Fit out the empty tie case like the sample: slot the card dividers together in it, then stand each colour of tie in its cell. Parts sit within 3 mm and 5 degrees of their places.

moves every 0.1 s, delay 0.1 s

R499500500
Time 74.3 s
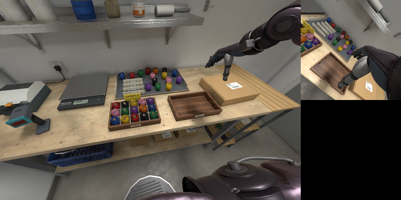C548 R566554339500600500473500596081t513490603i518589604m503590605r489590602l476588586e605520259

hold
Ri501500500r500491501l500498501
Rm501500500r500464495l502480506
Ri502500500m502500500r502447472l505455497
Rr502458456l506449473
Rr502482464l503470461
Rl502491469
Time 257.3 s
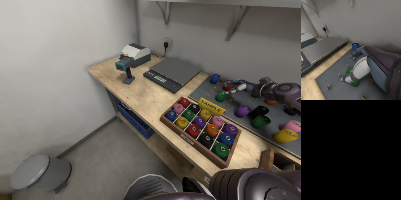C548 R605590355430565531541500591059t513503604i520575605m505575605r491534555l481534548e614555254

R497492501494500487500l501500501
R497492501494500487500
R498492501495500487500
R498493500495500489500l500500501
R497494500496500491500
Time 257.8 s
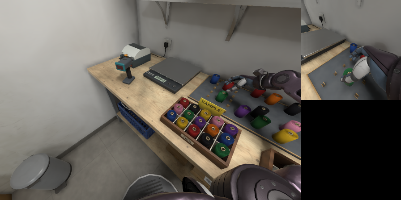C548 R604586355448582523541500591059t513503604i520575605m505575605r491534556l482533549e613552256

R498496500498500494500
hold
hold
R499500500
hold
hold
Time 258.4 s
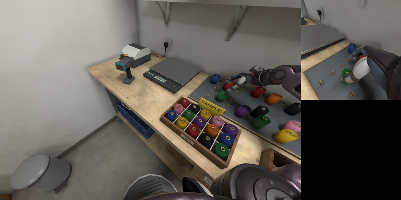C548 R604585355456587520541500591059t513503604i520575605m505575605r491534556l482533550e613551257

R498500500499499496500
R498500500498498492500t500506500i500497500m500497500r500500499
R497501500497497489500t500503500i500498500r500499500
R497501501496497486500t500508500i500496500m500496500r500500499l500500499
R497501501496496483500t500499500i500499500m500499500r500500501l500499500
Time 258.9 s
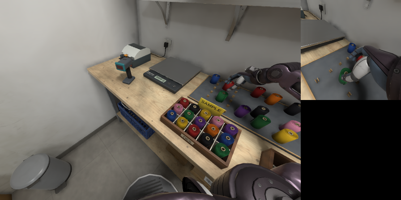C548 R604586355467593516538498593053t513507605i520573605m505573605r491534555l482533550e613551259

R496501501497496482500t500499500
R496502500497497483500t500497500i500501500
R497503500497497484500
R498505500498497487500
R498506500499498491500r500500499
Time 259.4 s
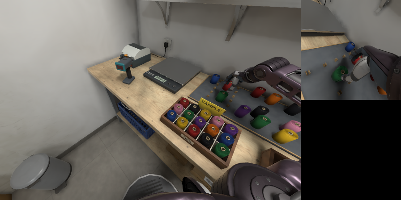C548 R604587355496600509530493595053t513506605i520572605m505572605r491534556l482532550e612551263

R498507500500499495500
R498508500500500498500
R499506499
R499504499
hold
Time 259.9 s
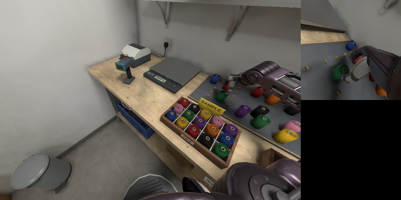C548 R604591355503600508528491595053t513506605i520572605m505572605r492534555l482532550e612551263

hold
hold
R500508498
R500516497
R500519497
R499517498
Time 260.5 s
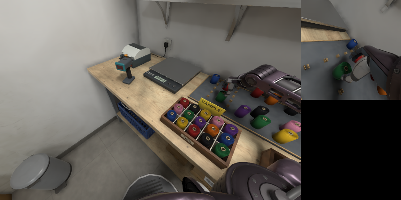C548 R604595354503600508529491595053t513506605i520572605m505572605r492534555l482532550e612551263

R499510499
R499503500
hold
hold
Rt500505500i500495500m500495500
hold
